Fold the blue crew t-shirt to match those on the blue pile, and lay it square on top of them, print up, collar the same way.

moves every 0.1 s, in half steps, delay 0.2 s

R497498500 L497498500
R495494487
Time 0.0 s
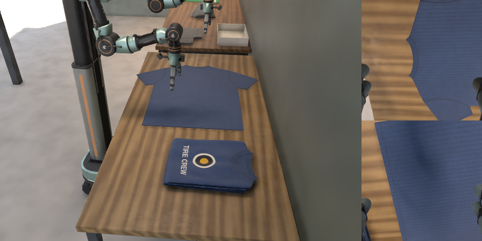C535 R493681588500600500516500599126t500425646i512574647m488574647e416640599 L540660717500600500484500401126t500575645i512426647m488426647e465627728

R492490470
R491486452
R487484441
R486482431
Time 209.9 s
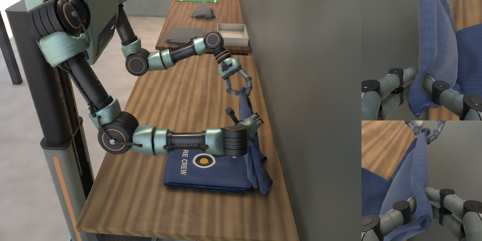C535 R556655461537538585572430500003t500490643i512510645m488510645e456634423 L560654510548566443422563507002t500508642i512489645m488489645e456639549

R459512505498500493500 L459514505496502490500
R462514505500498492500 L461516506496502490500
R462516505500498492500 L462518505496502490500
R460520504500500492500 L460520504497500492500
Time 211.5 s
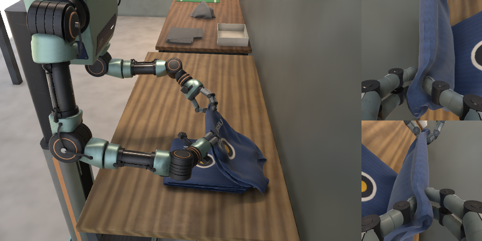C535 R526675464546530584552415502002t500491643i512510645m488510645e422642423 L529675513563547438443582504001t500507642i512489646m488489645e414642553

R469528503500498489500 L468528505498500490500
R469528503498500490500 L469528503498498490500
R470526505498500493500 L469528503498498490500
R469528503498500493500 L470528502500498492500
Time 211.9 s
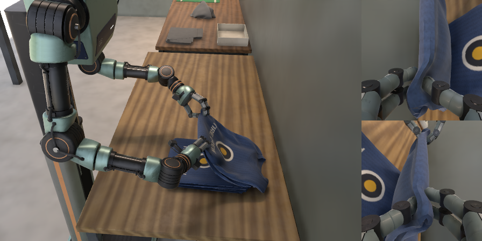C535 R519682464547526584545411502002t500491643i512510645m488510645e417642424 L523681513566542438449586504001t500507642i512489646m488489645e407640554

R472526503500500492500 L472526503500498492500
R475526503500500492500 L473528502500498492500
R475526503498500493500 L475528503500500492500
R476526502498500493500 L475526503501500493500
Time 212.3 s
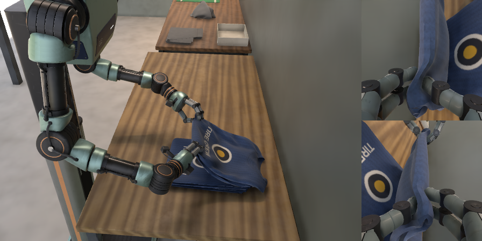C535 R513688465549524584540408502002t500491643i512510645m488510645e412642426 L517688514570537439455589502001t500507642i512489646m488489645e401639555

R477526503498500493500 L477526503501498493500
R479524502498500493500 L479524502498498493500
R486514500 L487514502
hold
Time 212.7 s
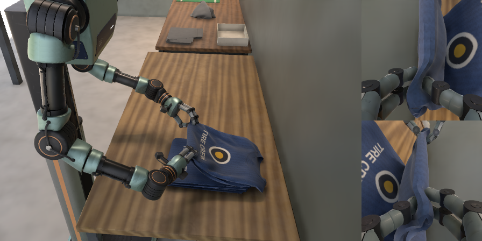C535 R509694466551522583535407503002t500491643i512511645m488510645e410642427 L512694514573533440460592502001t500507642i512489646m488489646e399638555

hold
R499498501 L499498501
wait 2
R500500500
R501500501 L500500500
hold
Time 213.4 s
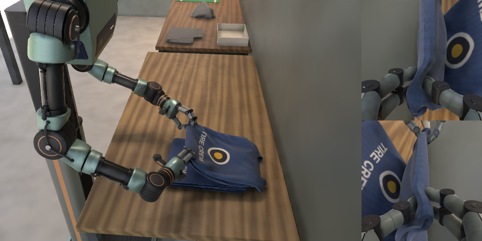C535 R508694465551522583535406503002t500491643i512511645m488510645e410642427 L512694514573532439461592502001t500507642i512489646m488489646e399638555

hold
hold
hold
hold
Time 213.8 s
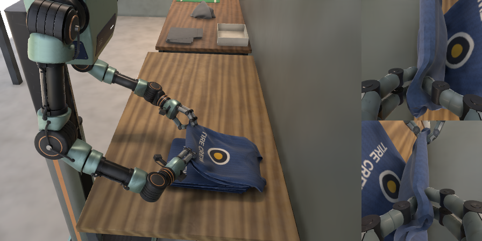C535 R509695466551522583535406503002t500491643i512511645m488510645e411642427 L512694514573532439461592502001t500507642i512489646m488489646e400638555

hold
hold
hold
hold
hold
hold
hold
hold
hold
hold
hold
hold
hold
hold
hold
hold
R497498500501500499500
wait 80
R490508502500498497500 L490508502500500497500
R480516500498498496500 L480516503501498496500
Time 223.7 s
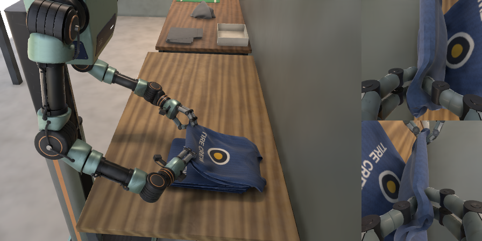C535 R508695466551521583535406503002t500491643i512511645m488510645e411642427 L512694514573532439461592502001t500507642i512489646m488489646e400638555

R476520502500500494500 L475522503503498494500
R473520502500500494500 L473520502501498493500
R476520502500500494500 L476520502500498494500
R476518502500498494500 L476520502500498494500
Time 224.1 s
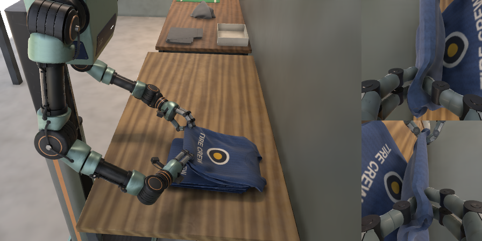C535 R505698466551520584532405503002t500491643i512511645m488510645e410642427 L509698514574531440464593503001t500507642i512489646m488489646e398637555

R479518502500498494500m500480490 L477520503
R479520502 L477520503501498496500
R479520502498500496500 L479520502
R477520503 L479520502500498497500
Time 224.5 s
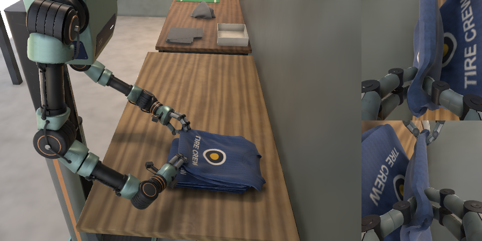C535 R501702466551518584529404503002t500491643i512511645m488510645e410642428 L505702515576528441466594502001t500507642i512489646m488489646e397637555

R479518502498500496500 L480520503498498496500
R482516502 L480518503500498494500
R482518502500500497500 L480516503
R483516503501500496500 L482516502500498497500
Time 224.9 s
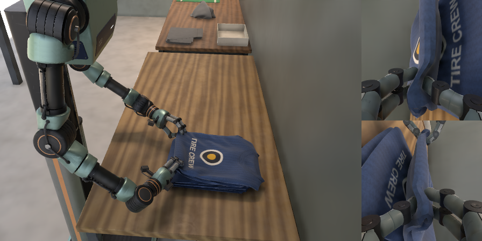C535 R497706466551517584526404504002t500491643i512511645m488510645e409642428 L501706515577527443469595502001t500507642i512489646m488489646e397637555

R484514502 L483514503500498497500
R484512502500500497500 L484514502
R484512502 L484512502501500499500m500522489
R484512502499500499500 L487510502
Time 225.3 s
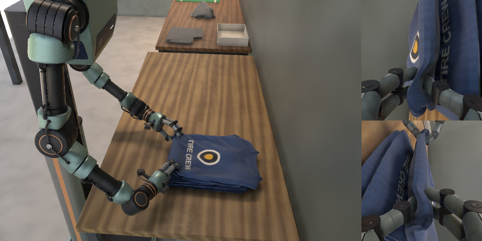C535 R494710466552516584524403503002t500491643i512511645m488510645e410642429 L497710515579525444471596501001t500507642i512489646m488489646e397637555

R487510502 L487510502500500497500
R490508502499500499500 L489510503
R490510502t500521488i500483492m500483492 L490510502500498500500
R490510502t500523486i500481491m500481491 L492508500
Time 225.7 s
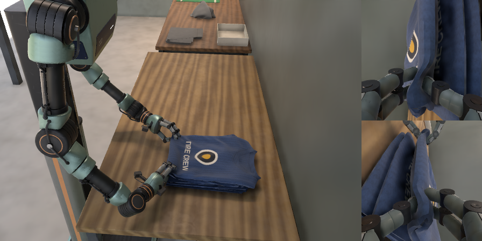C535 R491712467552516584523403504002t500491643i512511645m488510645e410642429 L495712515579524444472596502001t500507642i512489646m488489646e398637555

R493510502t500525485i500480490m500480490 L493508502
R496508502 L494506503
L496504502
Rm500479490
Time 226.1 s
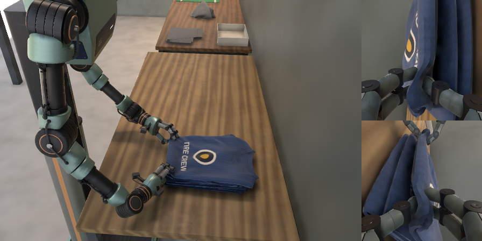C535 R489714467552516584523403504002t500491643i512511645m488510645e411642430 L493714516580524445473596502001t500507642i512489646m488489646e398637555

R500500500
hold
hold
hold
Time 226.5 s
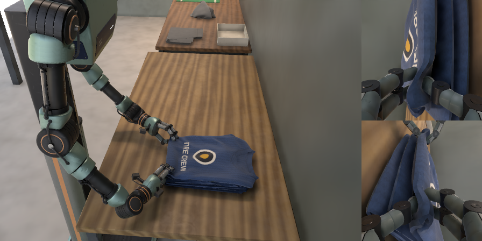C535 R489715467552516584523403504002t500491643i512511645m488510645e411643430 L492715516580524445472596502001t500507642i512489646m488489646e399637555

Rt500523487i500481492m500481491
R501498501t500517491i500486494m500485493 L500500500
Rt500515492i500487495m500487494 L501500501
R501500501t500519490i500485493m500484493
Rt500521488i500482492m500482492
Rt500524486i500480490m500480490
Rt500525485i500479490m500479490
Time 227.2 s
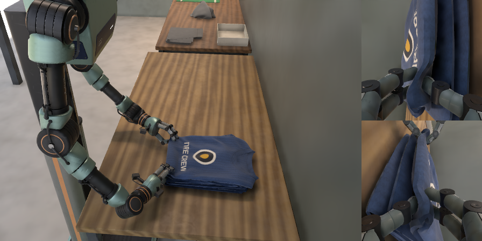C535 R489715467552516584523403504003t500491643i512511645m488510646e412643430 L493715516580524445472596502001t500507642i512489646m488489646e399638555

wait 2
Rt500522487i500481491m500481491 Lt500481489i500519491m500520490
R500498500t500519490i500484493m500483493 Lt500482490i500518491m500519491
Rt500518490i500485493m500484493 Lt500486493i500515493m500516493
R500496500t500511495i500490496m500490496 Lt500491496i500511495m500512495
Rt500499500i500499500m500500499 Lt500492497i500509496m500510496
R500494500t500493502i500504501m500505501 L499496501t500497500i500505498m500506498
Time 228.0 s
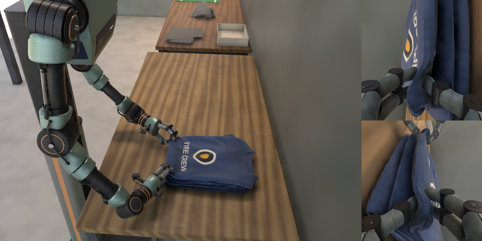C535 R489715467552516584523403504003t500491644i512511645m488510646e411643430 L493715516580524445472596502002t500507642i512489646m488488646e399638555

R500494500t500490502i500507501m500507501 L500494500t500507502i500497500m500498500
R501492501t500490502i500507501m500507501 L500494500t500511503i500494501m500494501
R501492501t500488501i500507500m500507500 L501492501t500513502i500492501m500492500
R501492501t500490501i500504500m500504500 L501492501t500510502i500493501m500492501
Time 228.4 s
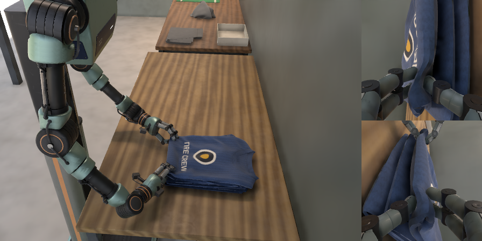C535 R489714467552516584523403504011t500486645i512514646m488515647e411642430 L493714516580524445472596502005t500510643i512488646m488488646e398637555

R501494501t500489500i500504500m500504500 L503492500t500507500i500494500m500494500
R503494500t500491500i500503500 L503492500t500506500i500496500m500496500
R501494499t500490500i500505500m500504500 L503492500t500508500i500495500m500495500
R500496500t500491500 L501494501t500505500
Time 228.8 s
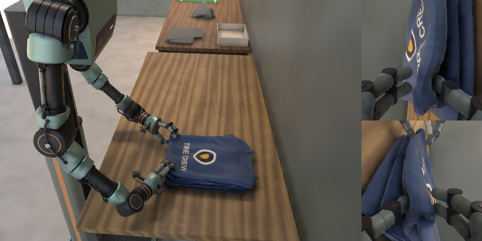C535 R490712467552516584523403504029t500476645i512521647m488522647e409642430 L493713516580524445472596502026t500522645i512479647m488479647e397637555

R500496500 L500496503
R499498499t500496500
R496498496t500498500m500501500 L496498504i500499500
R493498493t500500501 L493498504
